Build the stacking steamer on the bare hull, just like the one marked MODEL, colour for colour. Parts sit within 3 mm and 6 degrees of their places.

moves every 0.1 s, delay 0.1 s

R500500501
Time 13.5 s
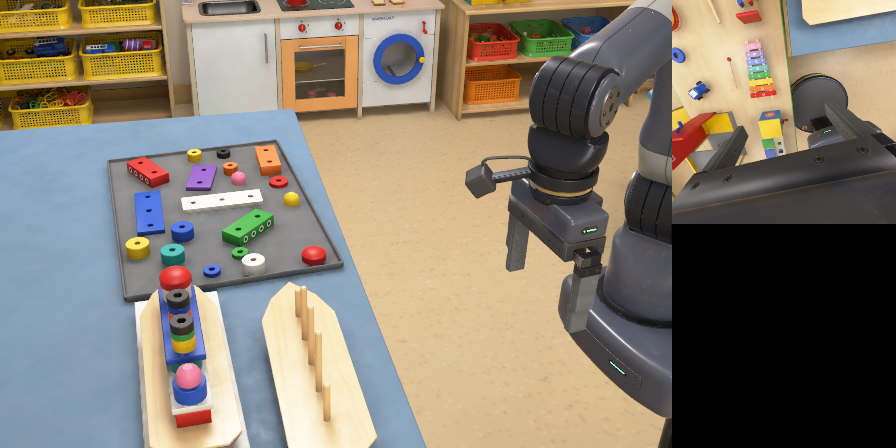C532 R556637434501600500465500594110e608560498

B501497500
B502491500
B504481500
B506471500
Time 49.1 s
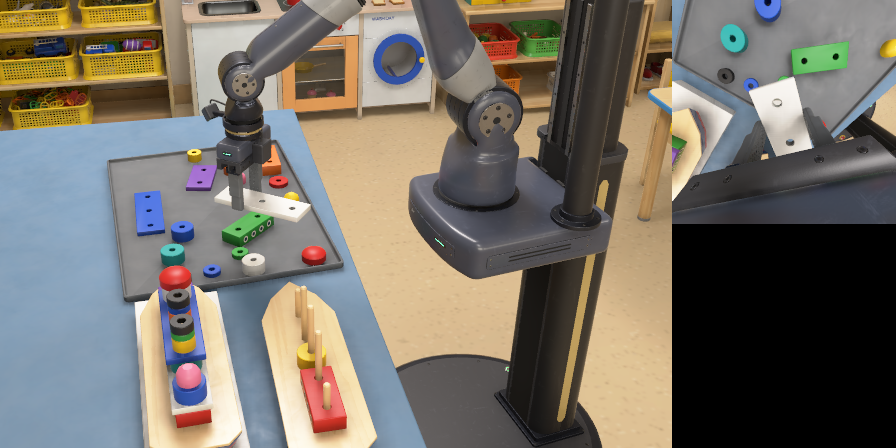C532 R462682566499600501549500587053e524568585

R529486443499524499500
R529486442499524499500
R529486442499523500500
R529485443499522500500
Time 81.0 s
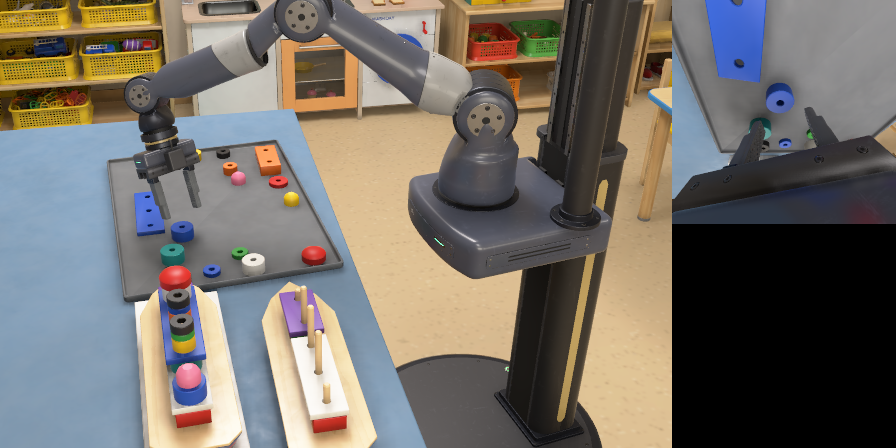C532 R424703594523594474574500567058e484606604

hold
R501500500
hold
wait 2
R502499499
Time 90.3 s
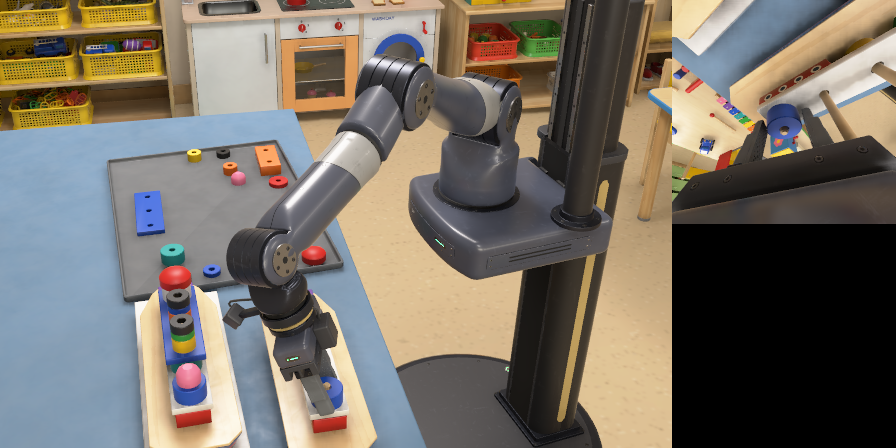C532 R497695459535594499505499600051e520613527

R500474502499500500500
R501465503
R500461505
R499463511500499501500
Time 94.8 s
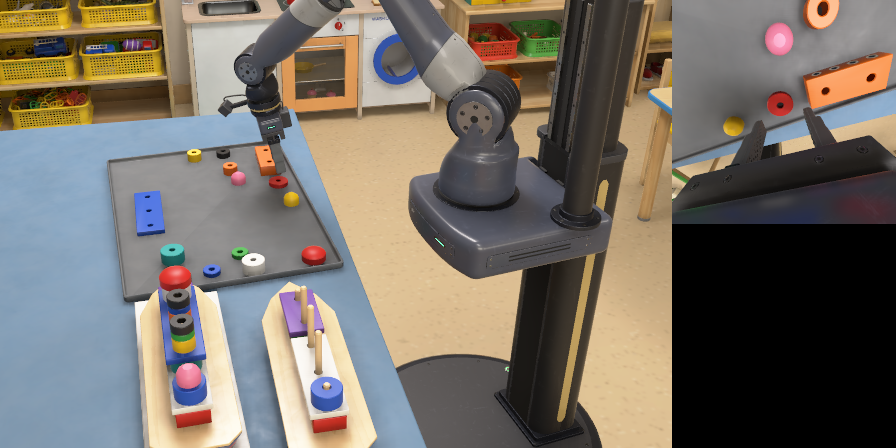C532 R467708649517598504479500598055e506584625

R500521499
R500517500
R501511500
R501505500
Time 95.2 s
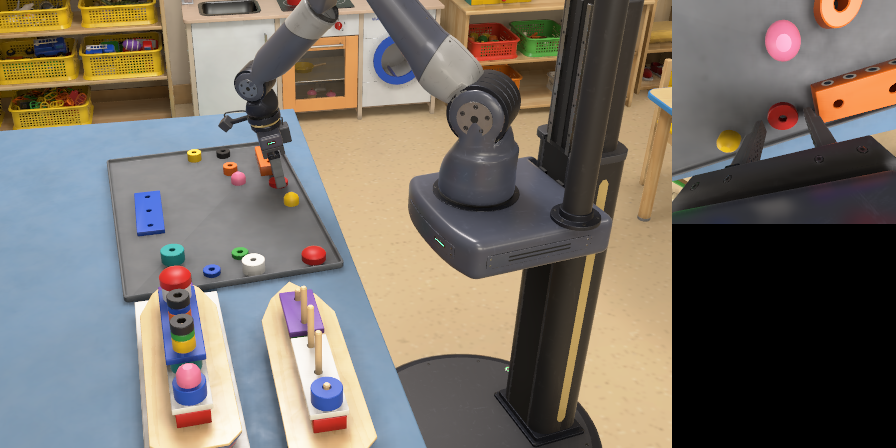C532 R467714649517598504479500598055e502588626

hold
hold
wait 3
R501500499
hold
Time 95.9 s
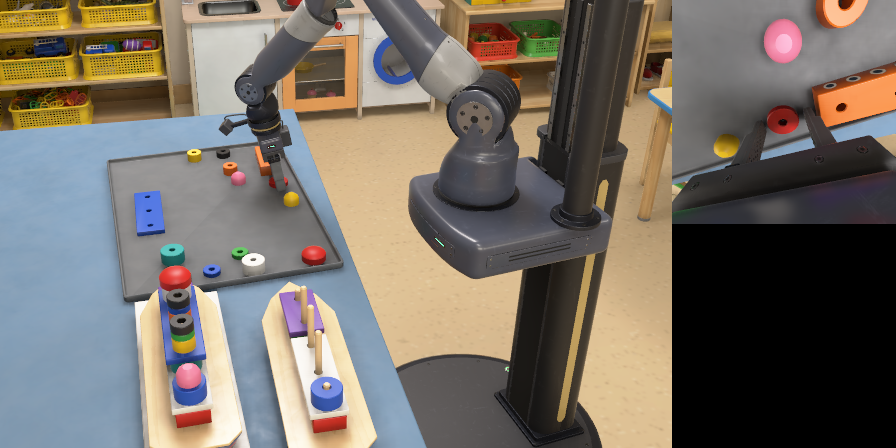C532 R467715649517598504479500598055e502589626

R501500499
hold
hold
R500500500500500501475
hold
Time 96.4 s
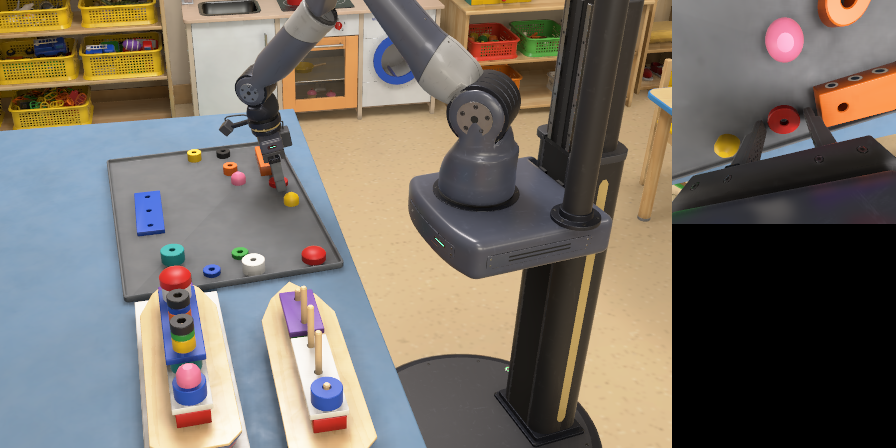C532 R467716649517599504479499598044e502589626

hold
hold
R501498499
R501490499500500499500
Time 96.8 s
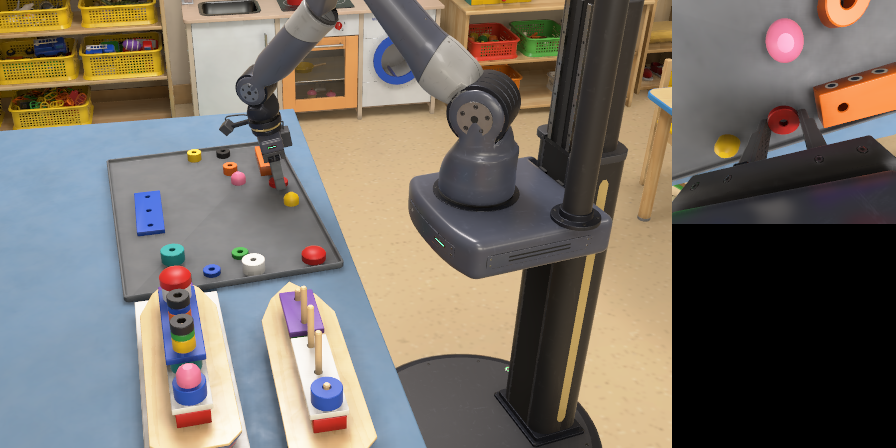C532 R467715649517599504479500598041e502588626

R501482496
R503476483
R506474468
R508476452
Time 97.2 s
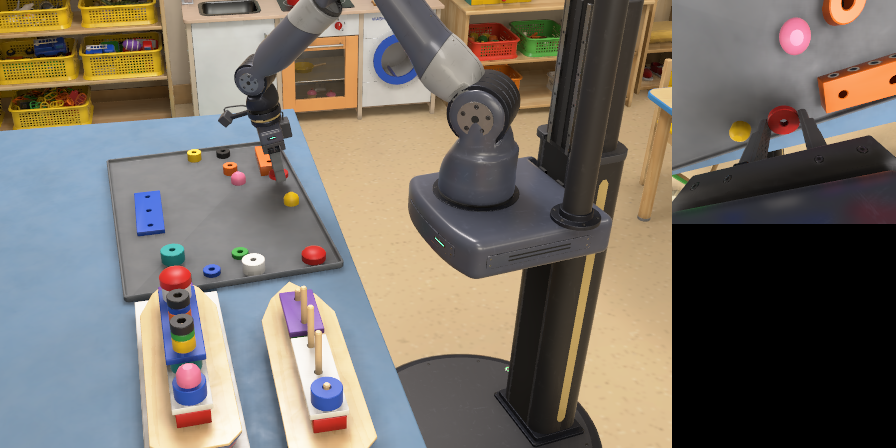C532 R468706642517598504479499598041e507582620

R509480441
R509483437499500500500
R510485435
R510486436
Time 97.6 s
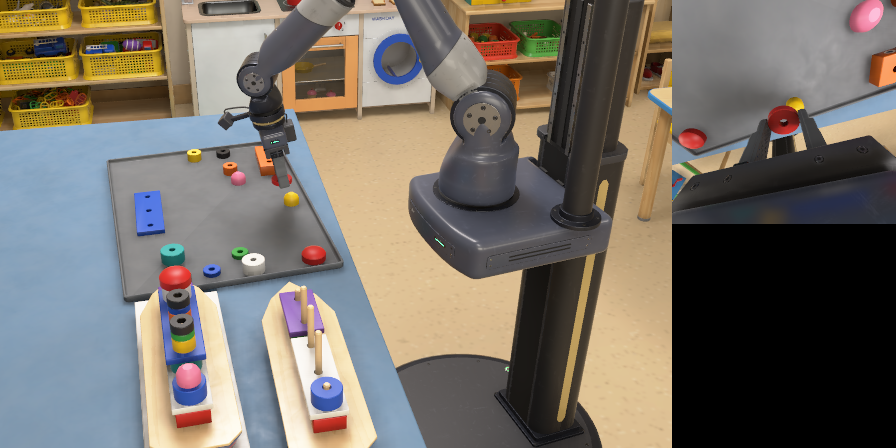C532 R472698615517598505479499598041e513573605

R510486436
R510486436
R510486435
R510486435
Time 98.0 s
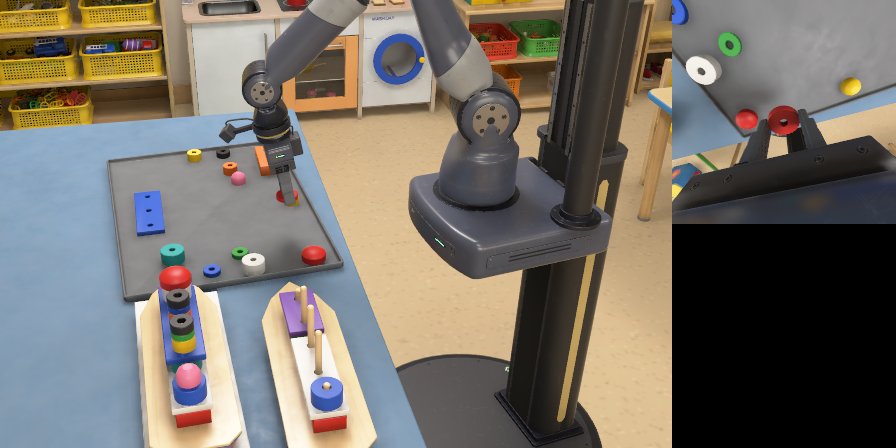C532 R477692588517598505479499598041e520569592

R510487436
R510486435
R509486436
R509487436
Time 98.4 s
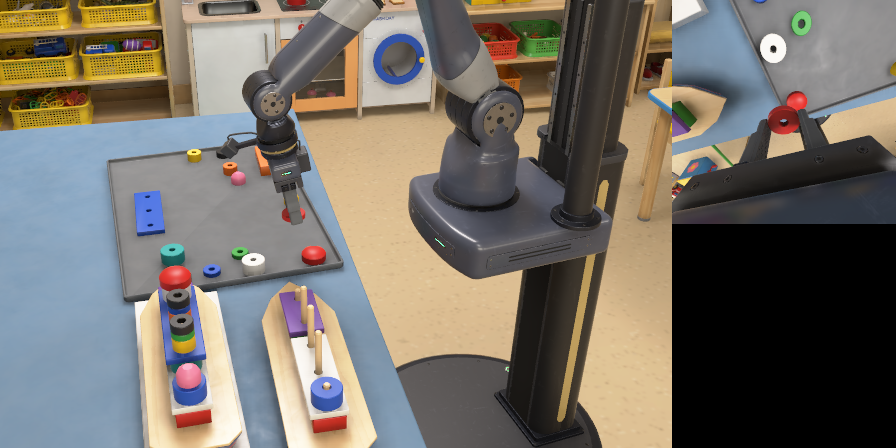C532 R481686560517598505479499598041e525568581

R509488436
R509490436
R509495439498500500500
R507502448
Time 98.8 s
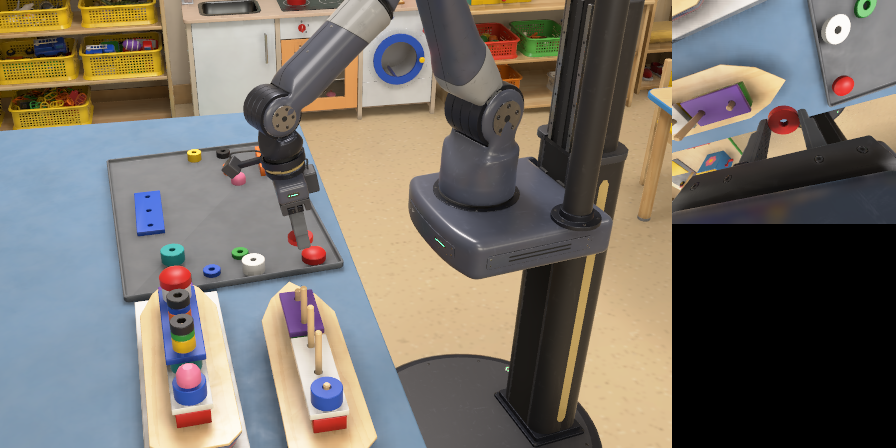C532 R486682533517598504479499598041e527570570

R506509459
R503513475
R501513489
R500508497
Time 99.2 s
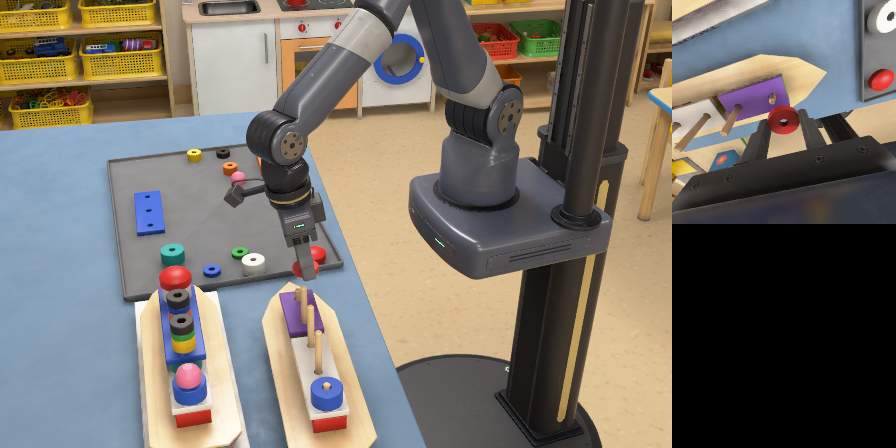C532 R487687520517598504479500598041e525575562

hold
hold
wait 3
R500499502
hold
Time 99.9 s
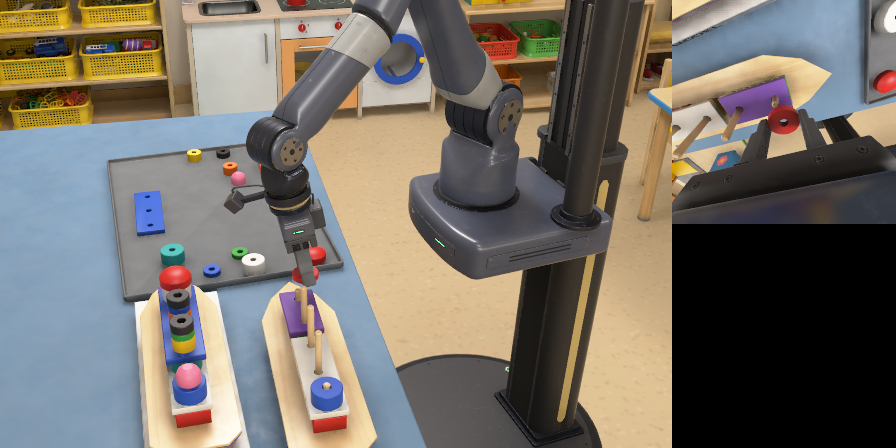C532 R487688520517598503479500598041e525575562

hold
hold
R497500498
R494502495501500500500
R493504494
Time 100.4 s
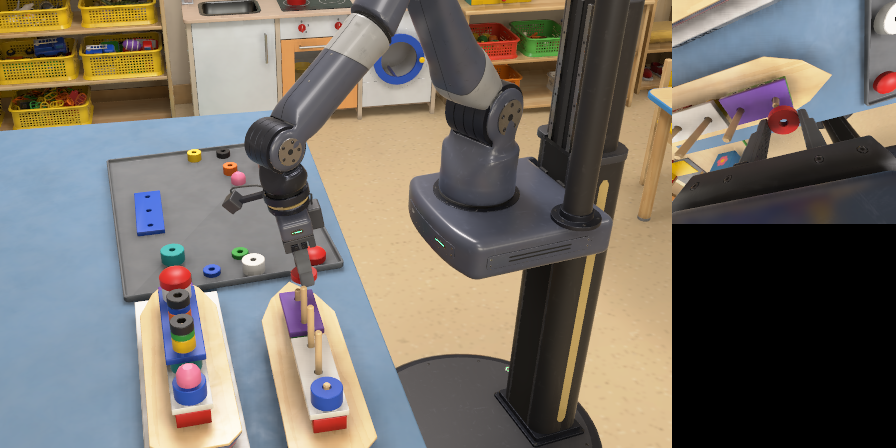C532 R486689519517598504479500598041e524576561

R495505495
R497505498
R499505500
R500506501
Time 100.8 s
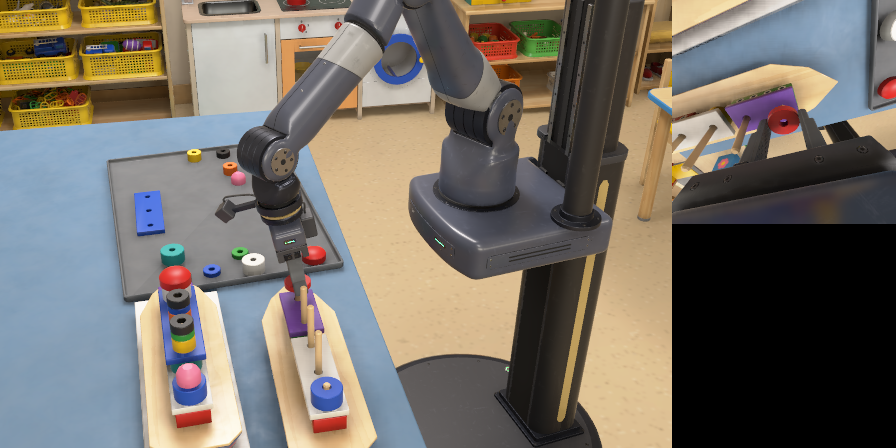C532 R484691517517598504479499598041e522579559

R501507501
R501508501
R501509501
R500509501
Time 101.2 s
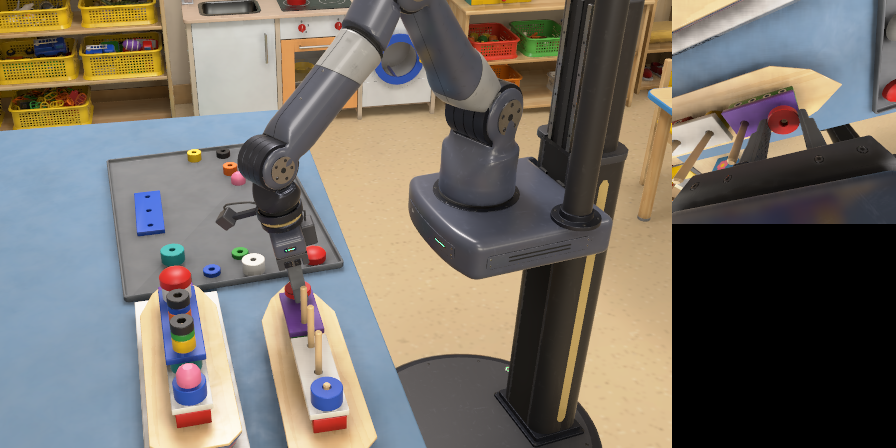C532 R484695517517598504479499598041e520580558

R500507501
hold
R501500501
hold
hold
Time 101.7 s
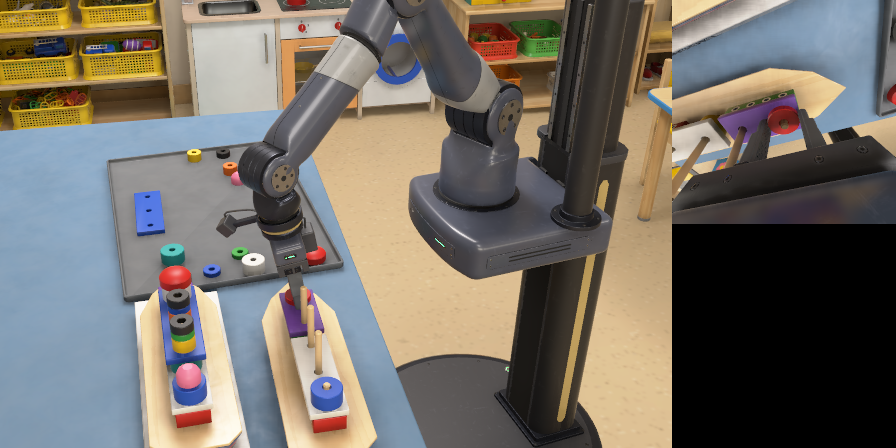C532 R484697517517598504479499598040e520581557

R500500501500500499510
R500500501500500499509
hold
hold
R501495501
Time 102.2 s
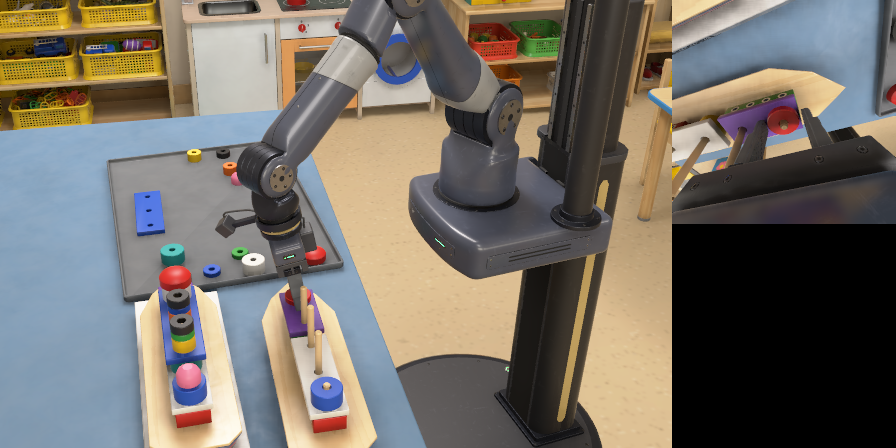C532 R484697518518598505479499598049e519581557

R501487503499500501500
R499483512
R498484528500499500500
R497488544500498500500
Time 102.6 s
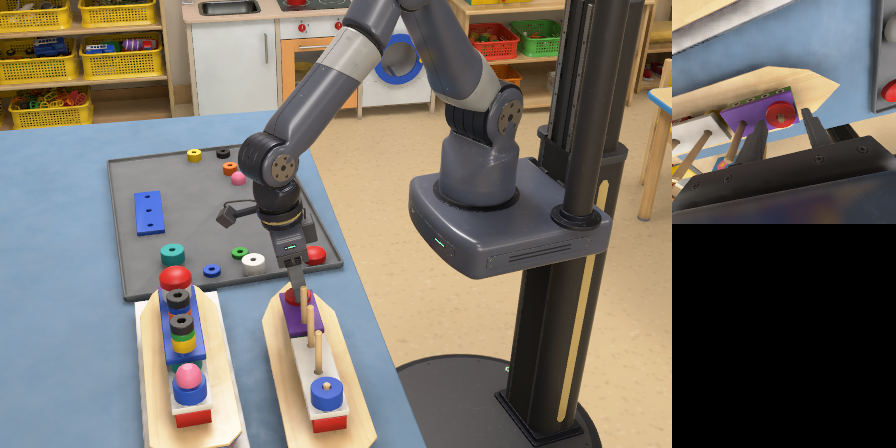C532 R484692521517598504479500598049e522577562

R496493556500497500500
R496498562500496500500
R496501563500495500500
R495503563501495500500
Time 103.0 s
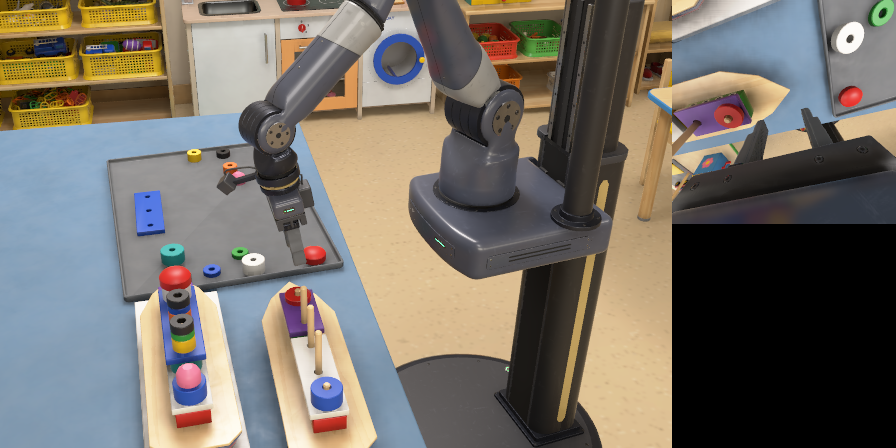C532 R482690545517598504474501597049e523571575

R495504564501495500500
R496503564501495500500
R496503564501495500500
R495503562501495501497
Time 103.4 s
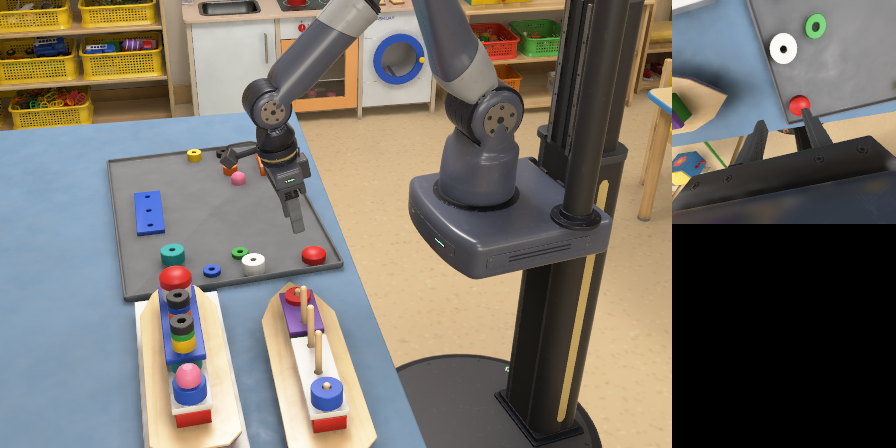C532 R480691572517598505467501594049e522569587

R495503563501495501500
R495504563501495500500
R495505564501495500500
R495508562501496500500
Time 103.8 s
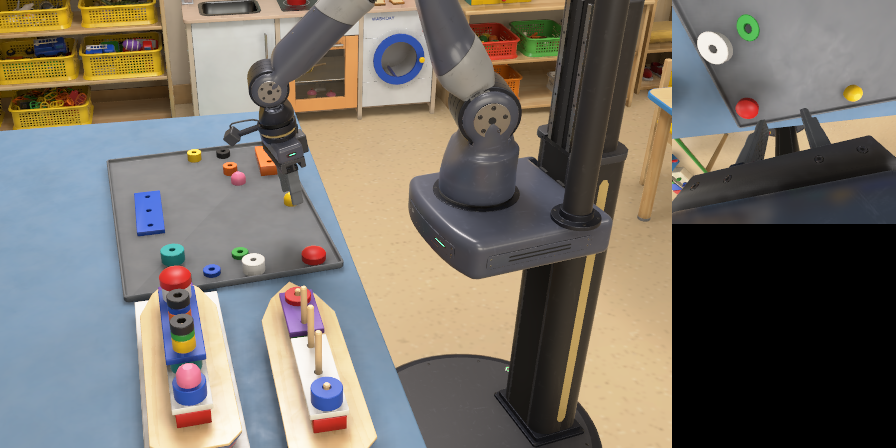C532 R477693599516598506460501592046e520569598

R496511560501496500500
R496514552501497500500
R496518542501498500500
R497519527
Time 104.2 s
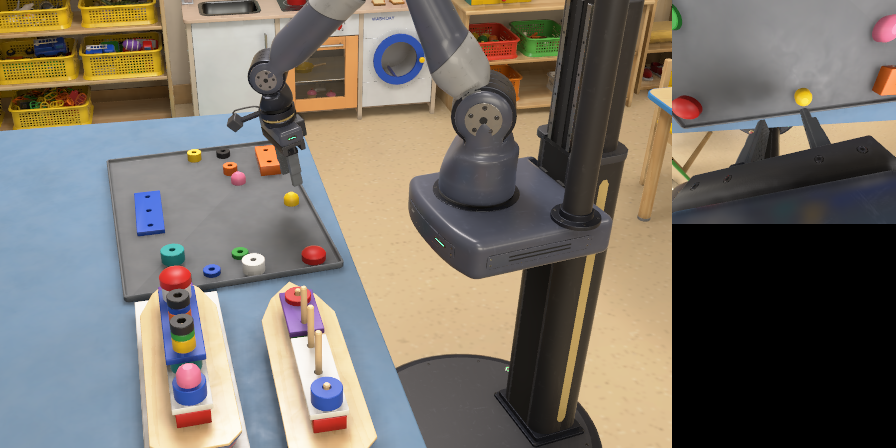C532 R475699624516598507455501589046e515573609

R498516514
R500511505
R500505501500499501500
hold
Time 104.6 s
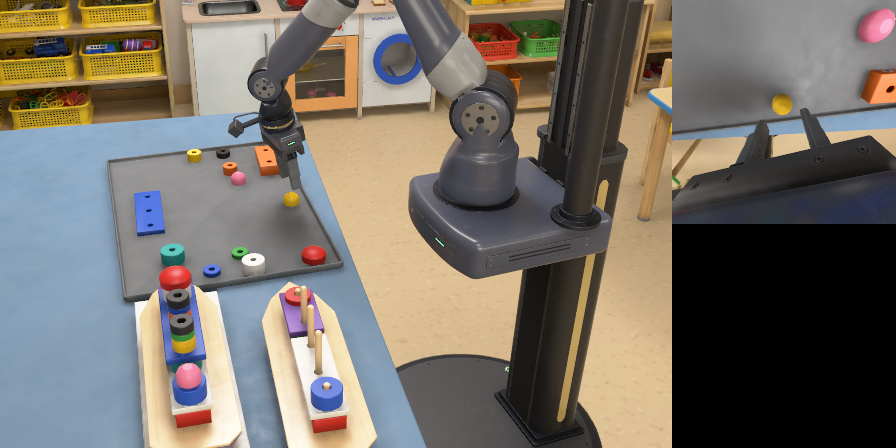C532 R475704628516598508455500589046e511576612

R501499500500500500500
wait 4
R500500499
hold
hold
